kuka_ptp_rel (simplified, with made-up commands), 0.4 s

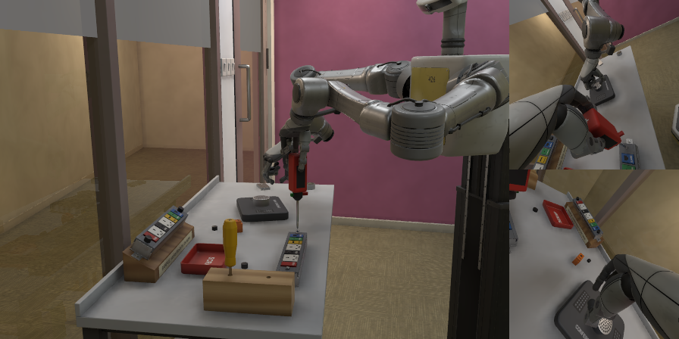R joints 70 67 -99 137 23 -71 92, 537 -200 932, 2 -13 -99, 98 19 0, 8, tips 17 33 122, 19 68 124, 7 47 80, -11 43 71. L joints 63 52 -55 127 82 -63 5, 530 43 1041, 0 0 -100, -18 98 0, 36, tips 14 -23 134, 26 -75 135, 8 -76 136, -11 -47 60. Torso joints 756. Base. Camera 879 1396 1325, -16 -96 -21, -99 17 -2

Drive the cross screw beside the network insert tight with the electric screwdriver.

R: GRIP(8.1)
L: PTP_REL {A1 -0.27, A2 -0.11, A3 -0.19, A4 -0.12, A5 -0.34, A6 0.15, A7 -0.15}
L: GRIP(21.1)
